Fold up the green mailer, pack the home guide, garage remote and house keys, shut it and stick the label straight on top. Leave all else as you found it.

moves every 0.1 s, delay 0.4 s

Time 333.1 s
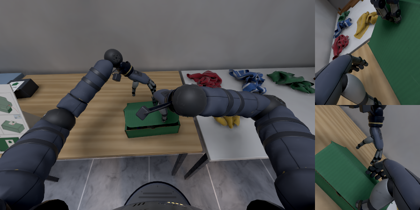C549 R503589323495599512464487592068t515505624i521588626m504588625r487589622l473591608e589571311 L482607364500600499401500489091t515506624i521400626m504400625r487400622l473401605e414584305 E500549

Ri500499501 L500500500
hold
Ri499499501 L499500500
L499500499
hold
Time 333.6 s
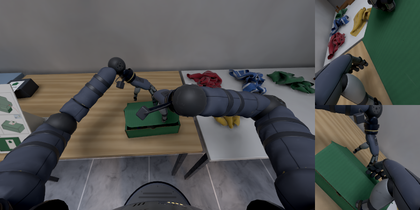C549 R503589323495599512464488592068t515505624i521588625m504588625r487589622l473591608e589571311 L483612363500600500401500489091t515506624i521400626m504400625r487400622l473404606e414588304 E500549

hold
hold
R500507505501500501500i500499500 L503502492
R499514510503500501500 L506504484500499500500
R499518512505500501500 L505503487
R499519511506500502500i501499500
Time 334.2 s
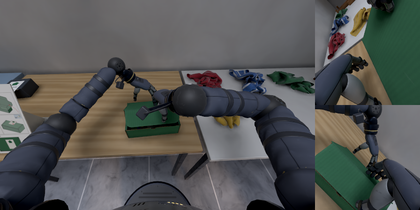C549 R503589323495599512464487592068t515505624i520588626m504588625r487589622l473591608e589571311 L483612363500600500401500489091t515506624i521400626m504400625r487400622l473404606e414588303 E500549

R500520509508500503500
R501521504509500504500
R501516499504500502500t499503500
R501509497499500500500
R500505498497500499500t499504500
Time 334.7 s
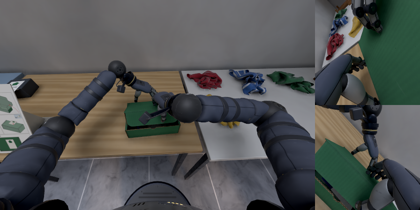C549 R502596328493598519464479591070t515503624i521588626m504588625r487589622l473591608e592576308 L484613359500600500401500488091t515506624i521400626m504400625r487400622l473404606e412590302 E500549

Ri500498500 L500501500
Rt499504500
Rt499504500
R500502500498500499500t499504500i500497500m501499501
R500504497494500497500e497495504 Li501500499
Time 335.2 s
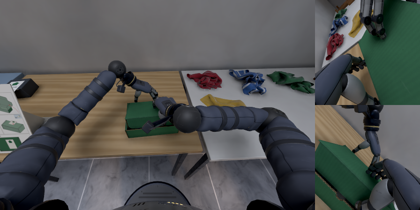C549 R503601327490597523465475590070t515504624i521589625m504589625r487589622l473591608e595580305 L484613359500600500401500488091t515506624i521400626m504400625r487400622l473404606e412590302 E500549

R500507495489500495500t499504500i499497500
R499508493487500495500t499504500i499496500
R499509493486499495500m500497500
R500508494486499495500m501495500
R500507495486500495500t500499500 L498497501t500495500i500507500m500504500r500503500l499505502
R500508497491500496500t501498500i500502500m500495500 L489483507t500488500i500515501m500512500r500511500l499512503
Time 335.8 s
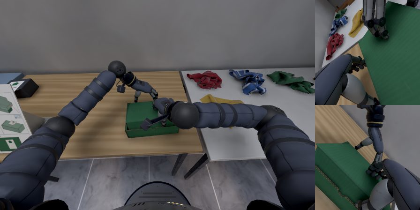C549 R503603326495599514464485592070t515505624i521589625m504591626r487589622l473591608e593579306 L484614359500600500401500488091t515506624i521401625m504400625r487400622l473404606e412590301 E500549

R500508499t501497500m500495500 L478469511500499500500t500488500i500515501m500512500r500511500l499513502
R500506499 L469465503501496498500t500489500i500514500m500512500r500511500l499510500
R500502499 L465469492501492495500t500489500i500510500m500512500r500511500
R500493499 L462473482501489494500t500490500i500505500m500510500r500511500l500501499
R500481500t500505500i500495500m500494500r500496500l500494501 L462476477501488494500t500497500i500503500m500505500r500505500
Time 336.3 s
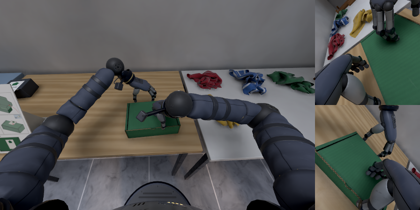C549 R503607323502600495463505593066t515507624i520587625m504589625r487589622l473591608e589579308 L481609360500600500401500488074t515499625i521411625m504407625r487406622l473414610e412589302 E500549

R498463505t500511500i500494500m500495500r500489500l500493501 L465479472501489494500t500497500m500503500r500504500
R499455510500499501500i500494500m500495500l500494500e494473510 L468482468501490495500i500502500m500501500
R514463519502498502500t500505500i501495500m500495500r500495500l500496500e513476500 L474487462500493498500t500490498i500506499m500503499
R533479526504498502500t500503500i501495500m500496500r500498500l500496500 L481491457499496501500t500498500i500501500m500501500
R545491529505497503500t500504500i500497500m500499500r500499500 L487493454498497503500i500498500
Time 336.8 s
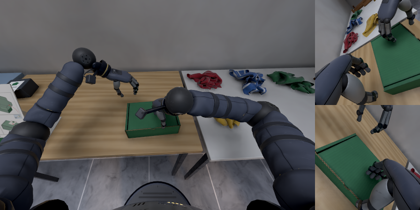C549 R503602323502600495463506593062t515507624i520586625m504584625r488587622l473587609e589577309 L463594353509600503405509472049t515486625i521423625m504421625r487420622l473420609e396585293 E500549

R548496529506496503500t500501500i500497500m499499500 L488494453498497503500
R548499529506496503500t500506500i500497500m500497500 L486495453498498503500e473481461
R547499529505497503500t500499500i500499500m500499500 L487496456498498503500e475477461
R547499529505497503500 L492498472
R548499529506496503500
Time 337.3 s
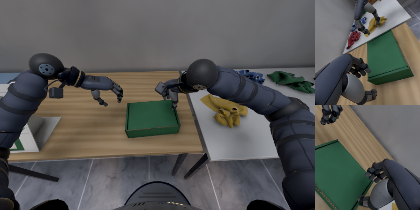C549 R516588335498600500459499591046t515517624i521578625m504578625r488578622l473580609e599569306 L451588331509599505408510461044t515483624i521424625m504423625r487422622l473420609e379583274 E500549

R548499530506496503500
R548499530505497503500
R547499529505497503500 L500500500
R547499529506497503500
R548499530506497502500
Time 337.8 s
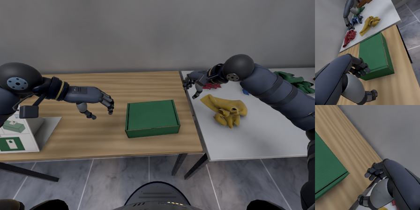C549 R541587351493599510453488588045t515517624i521577625m504577625r488578622l473580609e620569288 L447587317506600503409507459045t515483625i521423625m504423625r487422622l473420609e369575259 E500549

R548499530505496502500
R547499529505496503500
R547499529506497503500
R547499529506497502500
R547499529506496502500
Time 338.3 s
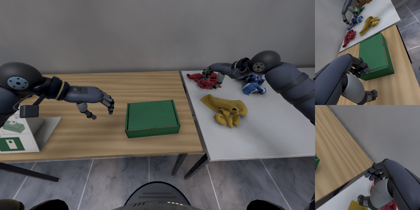C549 R566587367487597519449477583045t515517624i521577625m504577625r488578622l473580609e628568276 L447587317506600503409507459045t515483625i521423625m504423625r487422622l473420609e369575260 E500549

R547499530505496502500e490501516
R545499528505497502500e488499520
R528499517
R510500506502499500500
R501499500501500500500
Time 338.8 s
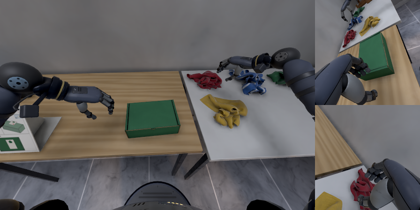C549 R591586383479594527445466576045t515517624i521577625m504577625r488578622l473580609e627570277 L447587317506600503409507459045t515483625i521423625m504423625r487422622l473420609e369575260 E500549

hold
hold
hold
hold
B499500502
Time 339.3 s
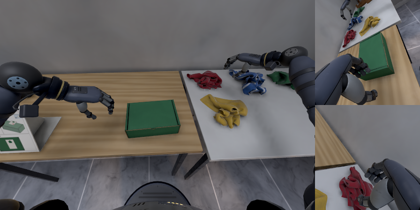C549 R601585390477592530444462574045t515517624i521577625m504577625r488578622l473580609e624570283 L447586317506600503409507459045t515483625i521423625m504423625r487422622l473420609e370575260 E500549

B495500508
B488500518
B481500529
R498498498 L498499497 B476499538
R498498499 B471499547
R498500501 B465498554
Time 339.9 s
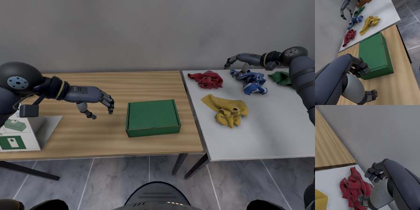C549 R601586389477593530444462574045t515517624i521577625m504577625r488578622l473580609e624569282 L447587317506600503409506459045t515483625i521423625m504423625r487422622l473420609e369575261 E500549

B460498561
B456497567
R499498498 B453497572
B451496576
R500500500 B449496579
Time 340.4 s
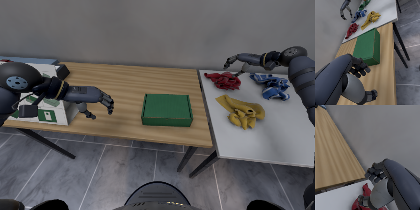C549 R600586390477593530444462574045t515517624i521577625m504577625r488578622l473580609e625569282 L447587316506600503409507459045t515483625i521423625m504423625r487422622l473420609e370575264 E500549

L500500499 B447496580
B446496581
L500499499 B446496582
B447496581
L500500500500499500500 B449496578
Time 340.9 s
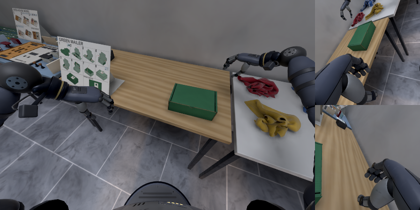C549 R600585390477593530444462574045t515517624i521577625m504577625r488578622l473580609e625570282 L447587316506600503409507459045t515483625i521423625m504423625r487422622l473420609e371575266 E500549

L501500500 B452496575
B454496569
B458497562
B462497555
R502500500 L502500501 B467498549
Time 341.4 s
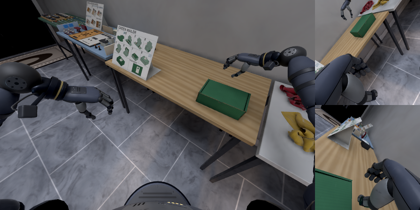C549 R600585390477593530444462574045t515517624i521577625m504577625r488578622l473580609e625570282 L446587316506600503409507458045t515483625i521423625m504423625r487422622l473420609e370575265 E500549

B473498541
R502501500 B479499532
B484499524
L501500501500501500500 B490499515
R502500500 L501500501
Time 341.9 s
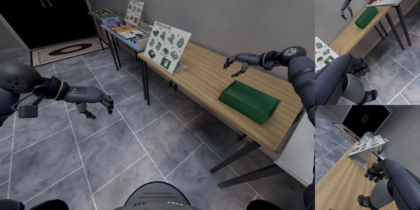C549 R600585390477593530444462574045t515517624i521577625m504577625r488578622l473580609e624570283 L447586317506600503409507458045t515483625i521423625m504423625r487422622l473420609e370575263 E500549

hold
hold
hold
hold
hold
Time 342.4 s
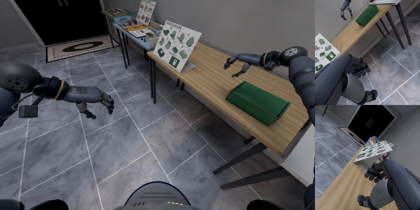C549 R601585390477593530444462574045t515517624i521577625m504577625r488578622l473580609e624570284 L447586317506600503409507459045t515483625i521423625m504423625r487422622l473420609e369575259 E500549

hold
hold
hold
hold
B501500500
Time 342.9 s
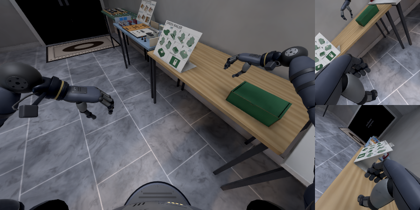C549 R601585390477593530444462574045t515517624i521577625m504577625r488578622l473580609e624570283 L447586317506600503409507459045t515483625i521423625m504423625r487422622l473420609e369575259 E500549

B504500500
B511500500
B519500500
B526500503
B533500505
B540501505
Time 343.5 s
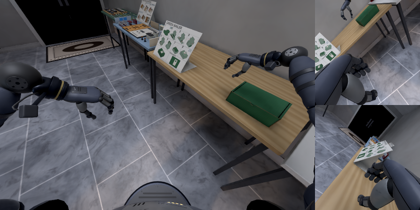C549 R601585390477593530444462574045t515517624i521577625m504577625r488578622l473580609e624570283 L447586317506600503409507459045t515483625i521423625m504423625r487422622l473420609e369575259 E500549

B546501504
B552501503
B557501501
B562501501
B565501500
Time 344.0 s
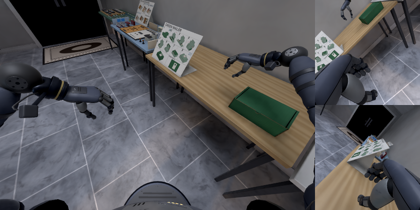C549 R601585390477592530444462574045t515517624i521577625m504577625r488578622l473580609e624570281 L447586317506600503409507459045t515483625i521423625m504423625r487422622l473420609e369575258 E500549

B568501499
B571501498
B573501497
B573501496
B573500496
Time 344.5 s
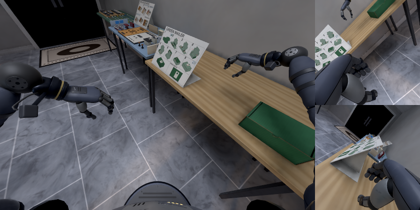C549 R601585390477593530444462574045t515517624i521577625m504577625r488578622l473580609e624570280 L447586317506600503409507459045t515483625i521423625m504423625r487422622l473420609e369575256 E500549

B573500495
B571500496
B569500498
B566500498
B562500498
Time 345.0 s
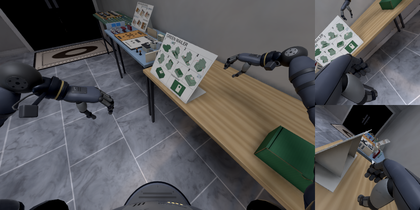C549 R601585390477593530444462574045t515517624i521577625m504577625r488578622l473580609e624570279 L447586317506600503409507459045t515483625i521423625m504423625r487422622l473420609e369575255 E500549

B557500498
B552500498
B546500498
B540500498
B533500499
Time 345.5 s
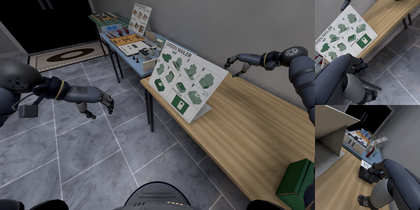C549 R601585390477593530444462574045t515517624i521577625m504577625r488578622l473580609e624569280 L447587317506600503409507459045t515483625i521423625m504423625r487422622l473420609e369575256 E500549

B526500499
B519500499
B512500500
hold
hold
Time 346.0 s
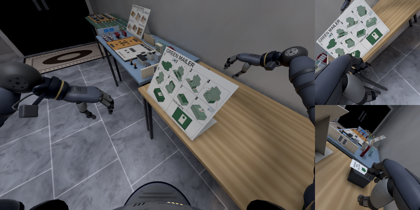C549 R601585389477593530444462574045t515517624i521577625m504577625r488578622l473580609e624569281 L447587317506600503409507459045t515483625i521423625m504423625r487422622l473420609e369575257 E500549

hold
hold
hold
R485503509505500504500t500501500r500498500l500498500
R469505515510500508500t500506500i500498500m500498500
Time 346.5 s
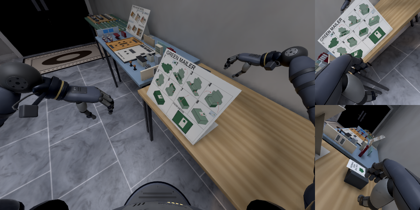C549 R601585390477593530444462574045t515517624i521577625m504577625r488578622l473580609e624570283 L447586317506600503409507459045t515483625i521423625m504423625r487422622l473420609e369575260 E500549

R461507519512500509500t500501500
R462506519513500509500t500506499i500497500
R462506519513500509500t500498500i500500501
R465506518512501509500
R478504511i500501500
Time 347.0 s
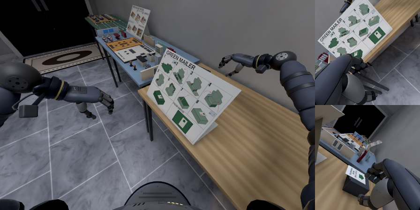C549 R592586394470588538447452570042t515519624i521576625m504576625r488576622l473578609e622573284 L447586317506600503409507459045t515483625i521423625m504423625r487422622l473420609e369575259 E500549

R493502504503500502500
hold
R500501499500500500500
hold
R500500500
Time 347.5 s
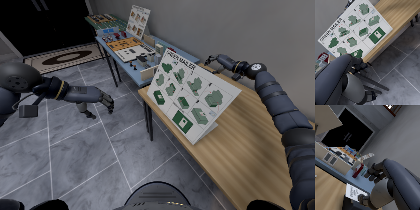C549 R576588403460575553455434560042t515518624i521576626m504575625r488576622l473578609e614584287 L447587317506600503409507459045t515483625i521423625m504423625r487422622l473420609e369575259 E500549

R500502500501500501500
R499514501504500503500
R498529502507500506500
R498537503510500507500e480533495
R498538504510500507500
